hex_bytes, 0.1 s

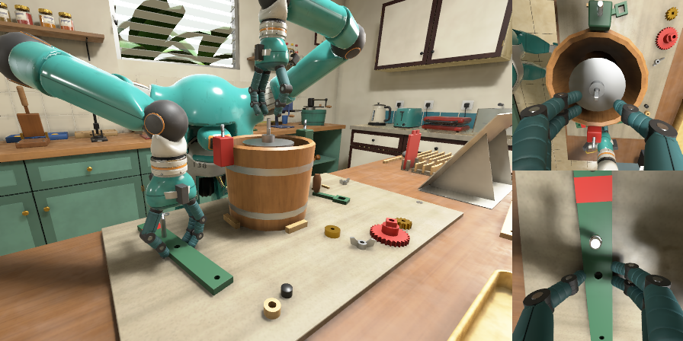R -154 267 407, -2 100 1, 68 0 73, 34, tips 0 -25 145, 12 26 147, -12 26 146. L 31 16 582, -3 100 -1, 57 1 -82, 45, tips 0 31 145, 12 -30 147, -12 -31 147. Base. Camera 296, 0 28 96, 100 0 0

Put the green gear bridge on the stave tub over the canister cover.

80280078D7FD8037E5D908008008008008008008008008008D183D7EC808803900A51800800800800800800800800800800800800
